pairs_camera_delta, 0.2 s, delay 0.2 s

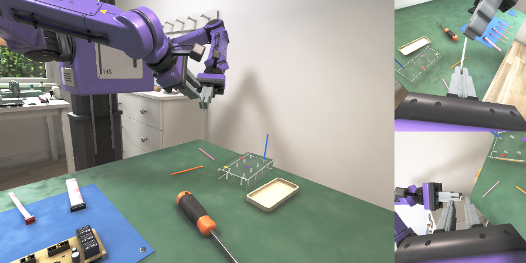R -10 -111 569, 48 35 80, -4 92 -38, 22. L 21 -88 657, -24 75 -61, -97 -12 23, 3. Camera 267, 5 -96 -29

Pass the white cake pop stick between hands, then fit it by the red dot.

R: position x=+6 y=+13 z=+29 rotation rx=+0.4 ry=+0.1 rz=+0.0 grip=-3 | L: position x=+0 y=+0 z=+0 grip=-3
